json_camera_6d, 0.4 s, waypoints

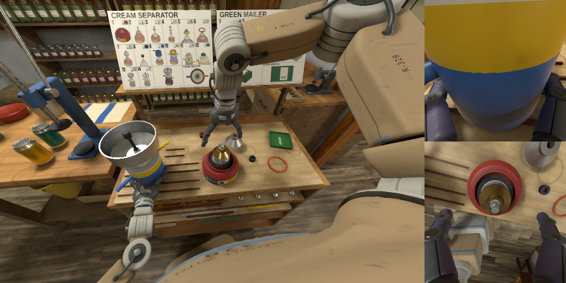R 38 -8 532, 0 68 74, 95 -22 20, 126, tips 0 -74 146, 0 73 147. L -282 135 629, -25 -57 78, 97 -19 17, 126, tips 0 73 146, 0 -72 146. Base. Head -24 47. Camera 605, 0 -68 -73
{"right": {"position": [0.038, -0.008, 0.532], "rotation": [-0.298, -0.701, 0.648, 0.954, -0.221, 0.200], "gripper": 0.126, "thumb": [0.000, -0.074, 0.146], "index": [0.000, 0.073, 0.147]}, "left": {"position": [-0.282, 0.135, 0.629], "rotation": [-0.049, -0.799, -0.600, 0.967, -0.189, 0.173], "gripper": 0.126, "thumb": [0.000, 0.073, 0.146], "index": [0.000, -0.072, 0.146]}, "base": [0.000, 0.000, 0.000], "head": [-0.419, 0.819]}

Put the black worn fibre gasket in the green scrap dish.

{"right": {"position": [0.038, 0.009, 0.551], "rotation": [-0.298, -0.701, 0.648, 0.954, -0.221, 0.200], "gripper": 0.111, "thumb": [0.000, -0.062, 0.146], "index": [0.000, 0.062, 0.147]}, "left": {"position": [-0.282, 0.136, 0.629], "rotation": [-0.048, -0.798, -0.601, 0.966, -0.189, 0.174], "gripper": 0.114, "thumb": [0.000, 0.025, 0.150], "index": [0.000, -0.005, 0.144]}, "base": [0.000, 0.000, 0.000], "head": [-0.418, 0.819]}
